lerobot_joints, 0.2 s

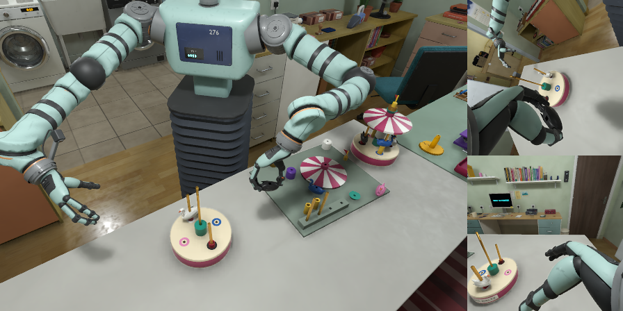R joints 74 24 -37 17 134 -83 0, 646 -120 200, -35 62 -70, 88 47 -2, 81, tips 13 -10 103, 18 89 104, 3 90 105. L joints 43 68 -38 104 104 -73 -18, 490 276 185, 19 20 -96, -34 93 12, 44, tips 13 -11 105, 20 -68 105, 5 -67 105. Torso joints 321. Base. Camera 1002 263 711, -75 -12 -65, -18 98 2
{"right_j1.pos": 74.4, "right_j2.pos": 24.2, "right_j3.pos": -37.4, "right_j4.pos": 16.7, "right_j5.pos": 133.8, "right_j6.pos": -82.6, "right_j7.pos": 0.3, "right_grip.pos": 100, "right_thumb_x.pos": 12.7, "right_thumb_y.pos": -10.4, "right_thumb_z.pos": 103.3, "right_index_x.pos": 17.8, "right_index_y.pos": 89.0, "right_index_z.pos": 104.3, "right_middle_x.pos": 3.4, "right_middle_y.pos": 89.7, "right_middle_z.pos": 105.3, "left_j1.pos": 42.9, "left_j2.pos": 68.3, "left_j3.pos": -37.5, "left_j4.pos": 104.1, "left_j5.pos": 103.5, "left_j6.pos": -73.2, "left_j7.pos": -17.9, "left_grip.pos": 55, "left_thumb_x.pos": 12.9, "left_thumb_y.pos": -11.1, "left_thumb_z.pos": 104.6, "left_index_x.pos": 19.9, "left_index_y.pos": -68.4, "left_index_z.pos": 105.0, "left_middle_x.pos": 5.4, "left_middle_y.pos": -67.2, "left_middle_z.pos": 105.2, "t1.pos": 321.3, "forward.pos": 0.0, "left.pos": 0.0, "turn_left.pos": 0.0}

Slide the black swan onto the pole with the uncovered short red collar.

{"right_j1.pos": 74.3, "right_j2.pos": 24.2, "right_j3.pos": -37.4, "right_j4.pos": 16.7, "right_j5.pos": 133.8, "right_j6.pos": -82.6, "right_j7.pos": 0.3, "right_grip.pos": 100, "right_thumb_x.pos": 12.6, "right_thumb_y.pos": -10.3, "right_thumb_z.pos": 103.3, "right_index_x.pos": 17.8, "right_index_y.pos": 89.0, "right_index_z.pos": 104.3, "right_middle_x.pos": 3.4, "right_middle_y.pos": 89.6, "right_middle_z.pos": 105.3, "left_j1.pos": 50.7, "left_j2.pos": 59.9, "left_j3.pos": -42.9, "left_j4.pos": 99.6, "left_j5.pos": 92.9, "left_j6.pos": -74.7, "left_j7.pos": -2.2, "left_grip.pos": 36, "left_thumb_x.pos": 12.9, "left_thumb_y.pos": -18.3, "left_thumb_z.pos": 104.4, "left_index_x.pos": 19.2, "left_index_y.pos": -64.1, "left_index_z.pos": 104.6, "left_middle_x.pos": 5.6, "left_middle_y.pos": -63.3, "left_middle_z.pos": 103.9, "t1.pos": 321.3, "forward.pos": -0.1, "left.pos": 0.0, "turn_left.pos": 0.0}
